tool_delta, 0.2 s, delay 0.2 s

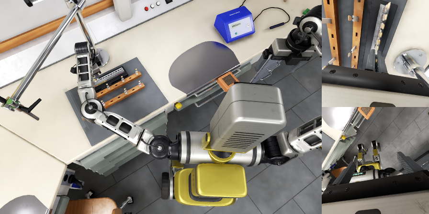R 399 606 416, 0 100 0, 100 0 -3, 110. L -340 935 595, 0 100 0, -53 0 85, 4. Base. Camera 1033, 0 92 40, 100 0 0

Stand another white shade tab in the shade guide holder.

R500500500 L500500505500500500496 B500500500
